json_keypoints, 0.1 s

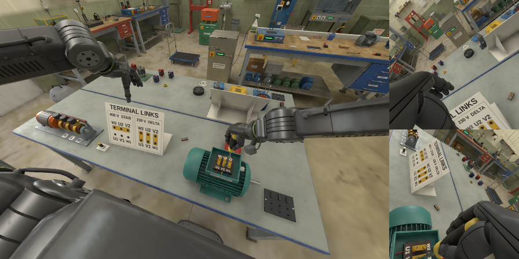R 420 -17 405, -4 0 -100, 65 76 -2, 19, tips 17 23 104, 19 52 105, 4 57 106, -11 47 100, -23 50 92. L 444 369 528, 0 0 -100, -98 -21 0, 81, tips 13 10 103, 18 -89 104, 3 -90 105, -11 -90 102, -24 -88 86. Base. Camera 127 25 802, 61 21 -77, 33 -94 0
{"right": {"points": [425.4, -17.8, 525.4, 407.8, -32.0, 406.0, 432.9, -2.7, 405.0], "thumb": [17.2, 23.3, 104.0], "index": [18.6, 52.2, 105.1], "middle": [3.7, 56.9, 105.5], "ring": [-11.1, 46.7, 100.1], "little": [-22.8, 50.0, 91.8]}, "left": {"points": [444.1, 369.2, 647.9, 394.7, 358.5, 527.9, 493.1, 379.6, 527.8], "thumb": [12.6, 10.4, 103.3], "index": [17.7, -89.0, 104.3], "middle": [3.4, -89.5, 105.2], "ring": [-10.5, -90.1, 102.1], "little": [-23.7, -87.9, 85.7]}, "base": [0.0, 0.0, 0.000]}

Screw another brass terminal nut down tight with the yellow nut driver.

{"right": {"points": [426.5, -17.6, 530.5, 418.4, -26.6, 410.5, 427.5, -4.5, 410.6], "thumb": [16.0, 49.7, 93.2], "index": [17.5, 43.1, 102.0], "middle": [4.6, 42.5, 100.1], "ring": [-10.4, 44.4, 99.1]}, "left": {"points": [443.4, 370.5, 647.4, 394.0, 359.9, 527.5, 492.4, 380.9, 527.4]}, "base": [-0.1, 0.0, 0.000]}
